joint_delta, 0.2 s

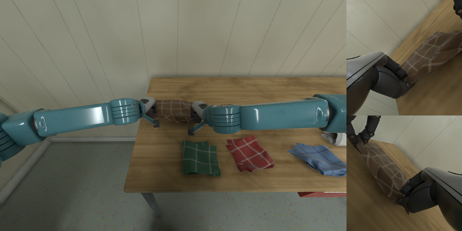R joints 105 37 -106 119 -151 68 -90, 578 -94 832, 25 4 -97, 95 17 25, 0, tips 16 45 122, 22 55 125, 4 57 125. L joints 90 36 -87 112 27 -69 75, 609 93 830, 26 -5 -97, -95 16 -26, 0, tips 16 -45 122, 21 -57 126, 4 -54 124. Torso joints 172. Base. Head 0 45. Camera 211 0 1227, 71 0 -71, 0 -100 0

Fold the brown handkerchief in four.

R490502496516483512513500t504530483i497478488m501487493 L489505497517485491511500t504472484i499526488m501510495 B500500500
